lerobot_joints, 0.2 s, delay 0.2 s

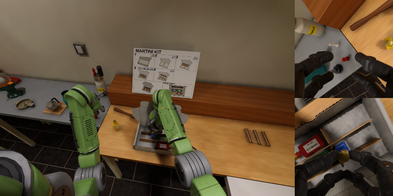R joints -24 11 52 41 133 139 92, 510 27 948, -13 7 -99, 49 87 0, 13, tips 18 -14 147, 18 15 146, -18 5 146, -18 -6 146. L joints 20 -2 35 108 130 134 153, 534 365 1088, 54 20 -82, -57 -63 -53, 33, tips 18 25 147, 18 -25 147, -18 -25 147, -18 25 146. Torso joints 784. Base. Camera 114 14 1632, 69 11 -72, 15 -99 0
{"right_j1.pos": -24.2, "right_j2.pos": 11.0, "right_j3.pos": 51.7, "right_j4.pos": 41.1, "right_j5.pos": 133.4, "right_j6.pos": 139.4, "right_j7.pos": 92.1, "right_grip.pos": 10, "right_thumb_x.pos": 18.4, "right_thumb_y.pos": -14.0, "right_thumb_z.pos": 146.6, "right_index_x.pos": 18.4, "right_index_y.pos": 14.5, "right_index_z.pos": 146.3, "right_middle_x.pos": -18.4, "right_middle_y.pos": 4.8, "right_middle_z.pos": 145.9, "right_ring_x.pos": -18.4, "right_ring_y.pos": -5.8, "right_ring_z.pos": 145.8, "left_j1.pos": 20.2, "left_j2.pos": -1.8, "left_j3.pos": 34.7, "left_j4.pos": 107.9, "left_j5.pos": 130.3, "left_j6.pos": 133.9, "left_j7.pos": 153.4, "left_grip.pos": 26, "left_thumb_x.pos": 18.4, "left_thumb_y.pos": 24.7, "left_thumb_z.pos": 146.6, "left_index_x.pos": 18.4, "left_index_y.pos": -24.7, "left_index_z.pos": 146.5, "left_middle_x.pos": -18.4, "left_middle_y.pos": -24.7, "left_middle_z.pos": 146.5, "left_ring_x.pos": -18.4, "left_ring_y.pos": 24.6, "left_ring_z.pos": 146.5, "t1.pos": 784.3, "forward.pos": 0.0, "left.pos": 0.0, "turn_left.pos": 0.0}

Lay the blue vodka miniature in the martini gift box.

{"right_j1.pos": -24.2, "right_j2.pos": 11.0, "right_j3.pos": 50.6, "right_j4.pos": 41.7, "right_j5.pos": 134.3, "right_j6.pos": 138.2, "right_j7.pos": 92.8, "right_grip.pos": 0, "right_thumb_x.pos": 18.4, "right_thumb_y.pos": -11.0, "right_thumb_z.pos": 145.1, "right_index_x.pos": 18.4, "right_index_y.pos": 9.1, "right_index_z.pos": 144.8, "right_middle_x.pos": -18.4, "right_middle_y.pos": -0.7, "right_middle_z.pos": 143.9, "right_ring_x.pos": -18.4, "right_ring_y.pos": -0.8, "right_ring_z.pos": 143.7, "left_j1.pos": 20.2, "left_j2.pos": -1.8, "left_j3.pos": 34.7, "left_j4.pos": 107.9, "left_j5.pos": 130.3, "left_j6.pos": 133.9, "left_j7.pos": 153.4, "left_grip.pos": 27, "left_thumb_x.pos": 18.4, "left_thumb_y.pos": 24.7, "left_thumb_z.pos": 146.7, "left_index_x.pos": 18.4, "left_index_y.pos": -25.2, "left_index_z.pos": 146.9, "left_middle_x.pos": -18.4, "left_middle_y.pos": -25.2, "left_middle_z.pos": 146.9, "left_ring_x.pos": -18.4, "left_ring_y.pos": 25.1, "left_ring_z.pos": 146.9, "t1.pos": 784.4, "forward.pos": 0.0, "left.pos": -0.1, "turn_left.pos": 0.0}
